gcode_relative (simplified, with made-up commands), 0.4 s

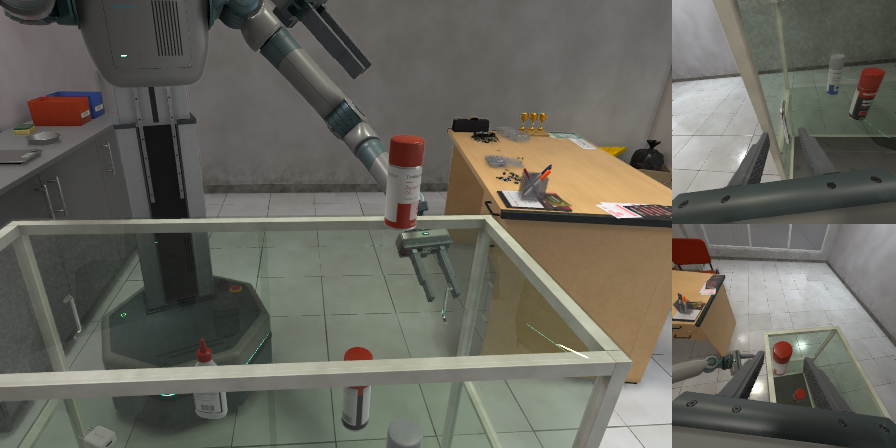R 713 265 1160, 44 56 -70, 78 -62 0, 70. L 735 501 657, 85 -18 -50, -20 -98 0, 52. Camera 1392 -116 1233, -81 41 -42, 44 90 2

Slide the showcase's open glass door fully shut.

T1 G91 G1 X-0.1 Y1.3 Z0.3
T2 G91 G1 X-54.1 Y23.0 Z15.3 A0.0 B0.1 C-0.3 S74.4
